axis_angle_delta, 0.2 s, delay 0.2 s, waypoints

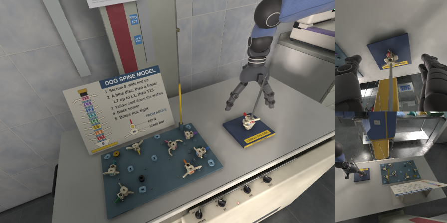R 627 -349 120, -18 8 -98, -40 -92 0, 152, tips 0 -91 177, 15 90 178, -15 90 178. Base. Camera 264 183 616, 69 -27 -67, -44 -89 -9

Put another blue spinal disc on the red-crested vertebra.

position: 2.2 2.3 0.0; rotation: 0.04 -0.36 0.93 3.7; gripper: 12.3; thumb: 0.0 1.7 0.0; index: 0.0 -2.0 0.0; middle: 0.0 -1.9 0.0
base: 0.0 0.0 0.0
